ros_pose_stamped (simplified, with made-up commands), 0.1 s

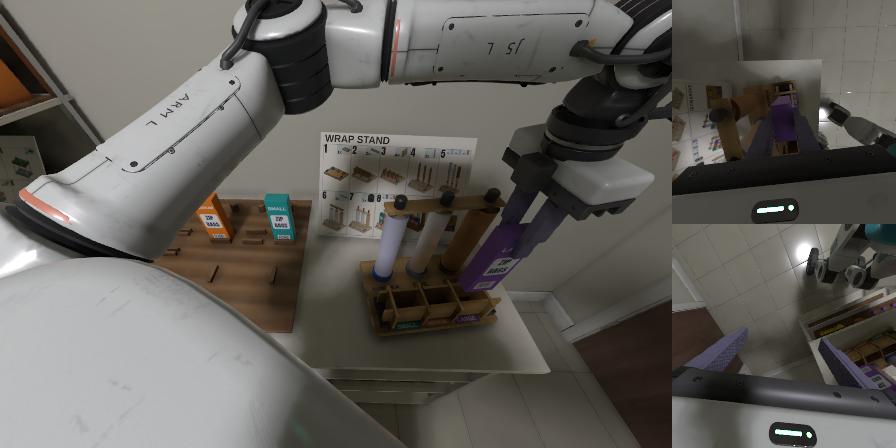R 340 -390 311, 0 0 -100, 0 100 0, 128. L 496 -60 246, 10 -11 -99, -76 -64 -1, 30. Base. Head 34 45. Camera 138 45 525, 59 40 -71, 56 -83 0
right_pose: {position: {x: 0.3402, y: -0.3905, z: 0.3112}, orientation: {x: 0.000, y: 1.000, z: 0.000, w: 0.000}}
right_gripper: {position: 0.1280}
left_pose: {position: {x: 0.4955, y: -0.0604, z: 0.2463}, orientation: {x: 0.904, y: -0.421, z: 0.069, w: 0.029}}
left_gripper: {position: 0.0302}
base: {forward: 0.0000, left: 0.0000, turn_left: 0.000}
head: {pan: 0.593, tilt: 0.786}

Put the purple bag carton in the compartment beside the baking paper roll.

right_pose: {position: {x: 0.3401, y: -0.3901, z: 0.3114}, orientation: {x: 0.000, y: 1.000, z: 0.000, w: 0.000}}
left_pose: {position: {x: 0.4958, y: -0.0627, z: 0.2293}, orientation: {x: 0.905, y: -0.420, z: 0.068, w: 0.028}}
left_gripper: {position: 0.0281}
base: {forward: -0.0001, left: 0.0000, turn_left: 0.000}
